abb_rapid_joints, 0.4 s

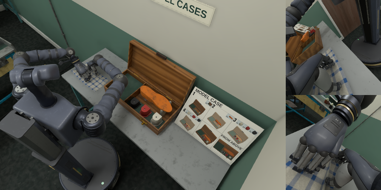R joints 83 -2 -96 61 94 -44 -11, 569 181 25, 0 2 -100, 31 95 2, 58, tips 15 11 124, 21 83 125, 4 83 125, -12 84 121, -28 86 109. L joints 88 54 -103 92 128 -67 -83, 477 212 24, -1 -2 -100, 32 95 -2, 58, tips 15 -10 124, 21 -83 126, 4 -83 125, -12 -84 122, -27 -86 109. Torso joints 605. Base. Camera -206 -612 1122, 54 24 -81, 41 -91 0
T_ROB_R: MoveAbsJ [83.3,-2.0,-96.3,61.2,94.4,-43.7,-11.3], vmax, fine, tool0;
T_ROB_R: g_MoveTo 57.6;
T_ROB_R: Set_thumb [14.8,10.5,124.2];
T_ROB_R: Set_index [21.0,83.0,125.2];
T_ROB_R: Set_middle [3.7,83.3,125.3];
T_ROB_R: Set_ring [-12.4,84.0,121.3];
T_ROB_R: Set_little [-27.8,85.9,108.9];
T_ROB_L: MoveAbsJ [88.3,54.2,-103.1,92.4,127.8,-66.8,-83.3], vmax, fine, tool0;
T_ROB_L: g_MoveTo 57.8;
T_ROB_L: Set_thumb [15.2,-10.4,124.1];
T_ROB_L: Set_index [21.1,-83.2,125.7];
T_ROB_L: Set_middle [4.1,-83.3,125.3];
T_ROB_L: Set_ring [-12.2,-83.8,122.0];
T_ROB_L: Set_little [-27.4,-86.0,109.3];
Set_torso [605.1];
Set_base [0.0,0.0,0.0];

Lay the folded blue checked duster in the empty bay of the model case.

T_ROB_R: MoveAbsJ [82.4,-1.7,-96.7,63.3,91.7,-42.9,-8.6], vmax, fine, tool0;
T_ROB_R: Set_thumb [14.9,10.5,124.2];
T_ROB_R: Set_index [21.0,83.2,125.2];
T_ROB_R: Set_middle [3.8,83.4,125.2];
T_ROB_R: Set_ring [-12.3,84.2,121.3];
T_ROB_R: Set_little [-28.0,85.9,108.9];
T_ROB_L: MoveAbsJ [87.9,53.9,-104.0,92.0,127.9,-65.7,-84.2], vmax, fine, tool0;
T_ROB_L: Set_thumb [15.3,-10.4,124.1];
T_ROB_L: Set_index [21.0,-83.4,125.7];
T_ROB_L: Set_ring [-12.2,-84.0,122.0];
T_ROB_L: Set_little [-27.4,-86.3,109.4];
